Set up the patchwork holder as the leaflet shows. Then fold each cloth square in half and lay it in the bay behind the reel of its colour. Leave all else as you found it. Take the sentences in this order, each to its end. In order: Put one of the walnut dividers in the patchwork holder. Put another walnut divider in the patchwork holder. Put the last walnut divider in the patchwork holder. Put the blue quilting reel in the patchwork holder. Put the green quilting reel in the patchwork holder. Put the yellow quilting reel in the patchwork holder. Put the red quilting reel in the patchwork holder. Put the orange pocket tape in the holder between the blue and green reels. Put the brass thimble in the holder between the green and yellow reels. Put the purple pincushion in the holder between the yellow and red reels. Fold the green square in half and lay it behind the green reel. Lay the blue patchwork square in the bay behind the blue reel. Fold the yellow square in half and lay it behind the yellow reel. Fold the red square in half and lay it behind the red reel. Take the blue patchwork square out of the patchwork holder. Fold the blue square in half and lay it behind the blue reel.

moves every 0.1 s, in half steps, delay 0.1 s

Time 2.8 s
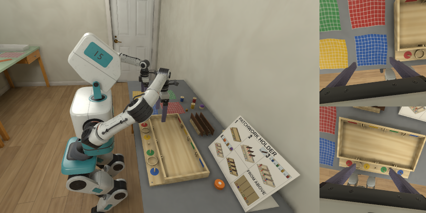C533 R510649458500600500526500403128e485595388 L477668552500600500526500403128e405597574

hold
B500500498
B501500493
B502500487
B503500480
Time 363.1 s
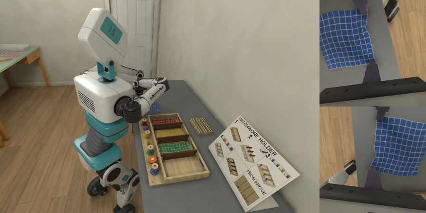C533 R468702543500600500600500505000e510611486 L465702588500600500400500495000e393617576

R532464508500500500521 L533464496500500500521
R549468511e517482488 L549468496
R555472515500500500531e517486488 L557472496501500502523
R557476514e518492487 L557476496
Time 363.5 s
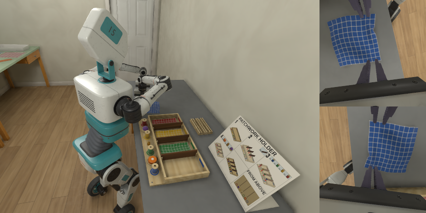C533 R475694545500600500600500505017e513607484 L473694587500600500400500495029e398614575

R551480512500500500509e516498491 L553480496500500500506
R542484510e510496493 L542484496
R530488508500500500503 L532488499
R520492506 L522492499
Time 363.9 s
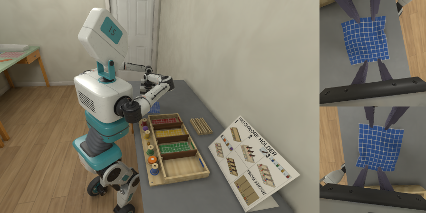C533 R486690548500600500600500505040e517606481 L484690586499600499400499495037e410613572

R512496503 L514496498
L506498499
L502500499502500499503
R500500500 L500500500
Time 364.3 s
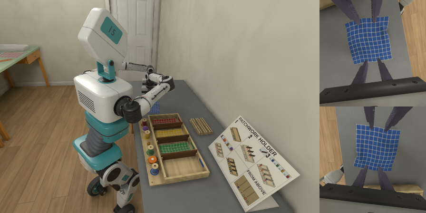C533 R488689548500600500600500505040e517606481 L486689586500600500400500495037e413613570

hold
hold
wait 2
R499502503500498500505 L501500506
R498504505500498500518 L502500514
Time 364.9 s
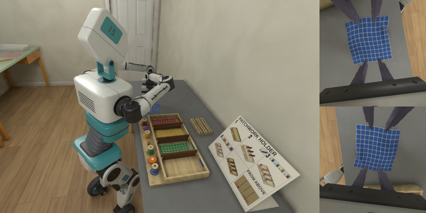C533 R488689548500600500600500505040e517606481 L486689586500600500400500495040e413613571

R497508508 L504500518
R495510513500500500540 L505500520
R494514520500500500533 L503500521
R491518524500500500537 L502500523
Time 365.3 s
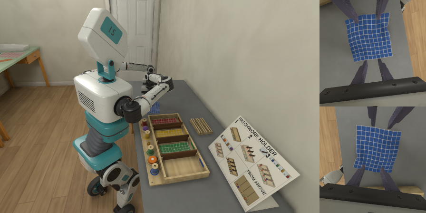C533 R487691550500600500600500506069e516607482 L487689589500600500400500495040e415614570

R491522524 L504500523
R491526524500500500514 L505502520
R492528521 L503502516
R495528513 L502500514
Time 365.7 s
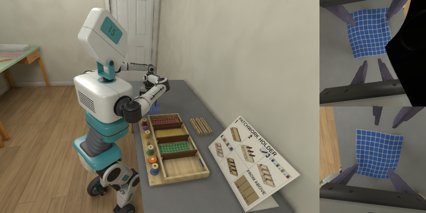C533 R485695555499600500600501506116e510612486 L488689594500600500400500495040e417615569

R499526507 L502498510
R499520503
R500514500 L501500502
R500508500
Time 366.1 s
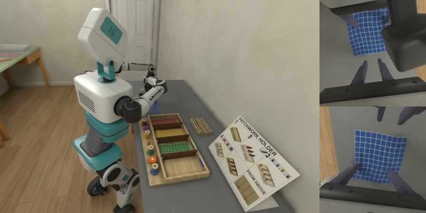C533 R485701557500600500600500506116e508616488 L488689596500600500400500495040e419615568

R503506501
R504508500
R506508499
R509508500
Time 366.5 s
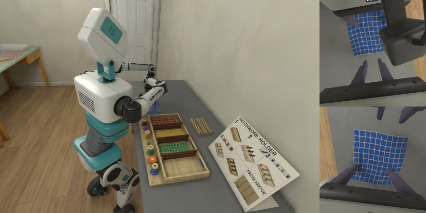C533 R485703557500600500600500506116e508617488 L488689596500600500400500495040e419615568

R509508500
R509508500
R509506500
R512504501500500500504
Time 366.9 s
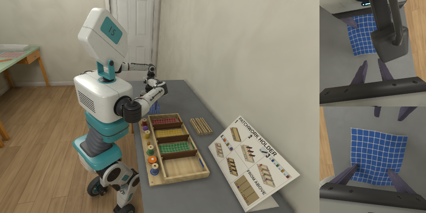C533 R487704557500600500600500506116e508618488 L488689596500600500400500495040e419615568

R513504501
R516504502500502500509
R516504502
R518504501500500500504e504496498
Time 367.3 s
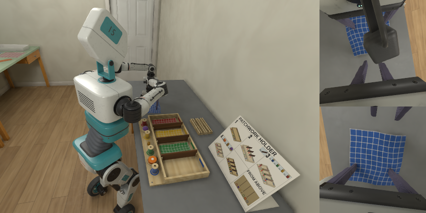C533 R489704558500600500600500505124e509619487 L488689596500600500400500495040e419615568

R517504499
R515504500
R511504500
R509504500
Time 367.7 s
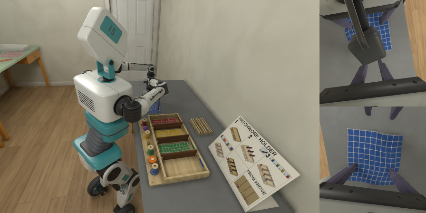C533 R491704558500600500600500505128e509618487 L488689596500600500400500495040e419615568

hold
hold
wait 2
R504502500
R504496500
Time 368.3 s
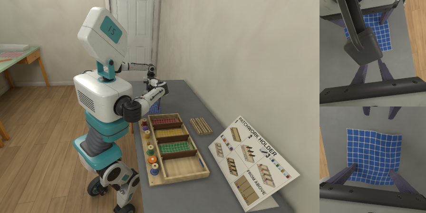C533 R492704558500600500600500505128e509618487 L488689596500600500400500495040e419615568

R504488500
R500480500500500500490
R498472496500498500491 L499500498
R499468492500498500462 L499500494500498500500
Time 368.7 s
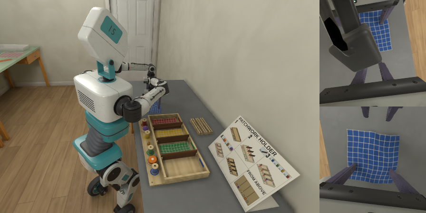C533 R493701557500600500600500506128e511616486 L488689596500600500400500495040e419615568

R497464484500498500500 L500500485
R496466476500498500460 L500500476500496500500
R498470472498496501460 L500500470
R498474472498496501460e519472483 L499500468500496500500
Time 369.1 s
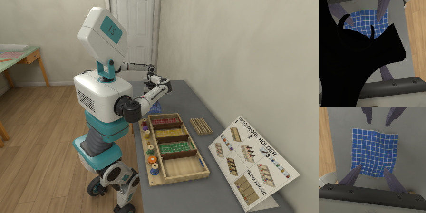C533 R492694554500600501600500507074e514611484 L488689592500600501400500492040e417615569

R498480477 L500500471498496501500e492490501
R499486483500498500493 L500500476498496501500
R500490489500498500500 L501500482
R499494494 L498502490
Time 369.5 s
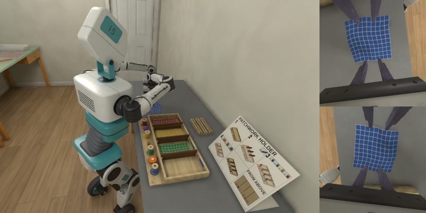C533 R492690549500600500600500510039e518606480 L488689586500600500401500490040e415613570

R498496496498498501500 L499500498
hold
hold
hold
R503508497500502500500 L503506497
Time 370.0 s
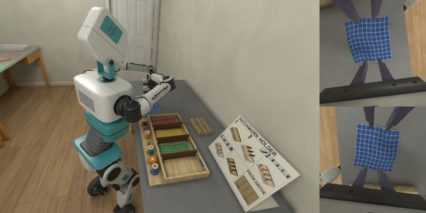C533 R492689548500600500599500511039e518606480 L488689586500600500401500490040e415613570

R504516494 L506514493
R505526496 L506528495500502500500
R501536497 L504538498
R500540500 L502540499
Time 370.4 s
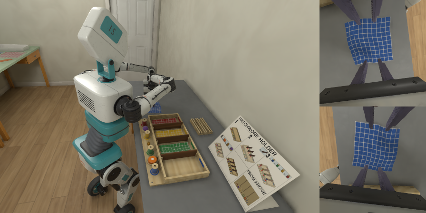C533 R492692547500600500600500510039e519607480 L489692585500600500400500490040e416615569

R500538500 L502538499
R500534500 L500534500
R500528500 L498526501
R500520500 L500520500
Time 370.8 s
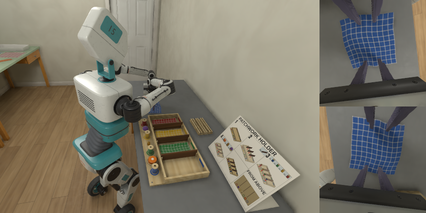C533 R492701547500600500600500510039e519613481 L489702585500600500400500491040e417620569

R500514500 L500516500
R500512500 L500512500
R500510500 L500510500
R500506500 L500506500500500500497
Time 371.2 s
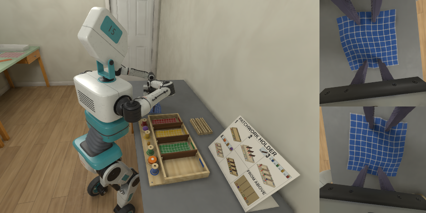C533 R492704547500600500600500510039e519614481 L489704585500600500400500491040e417621569

hold
hold
hold
hold
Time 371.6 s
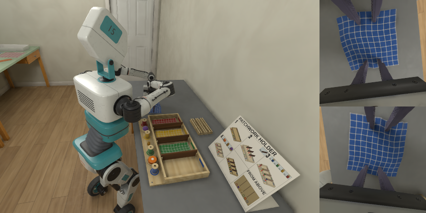C533 R492704547500600500600500510039e519615481 L489704585500600500400500491037e417621569

hold
R500506500500502500496 L498506501500500500497
hold
R500506500500500500496
hold
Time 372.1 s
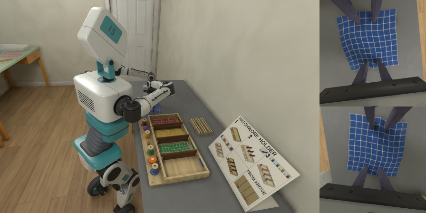C533 R492704547500600500600500509039e519615481 L489704585500600500400500491035e417621569

hold
hold
R500506500500500500496 L500506500498500501497
hold
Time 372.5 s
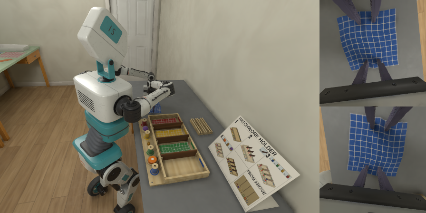C533 R492704547500600500600500509032e519615481 L489705585500600500400500491035e417621569

hold
hold
hold
hold
R500506500500500500496 L498506501500500500496
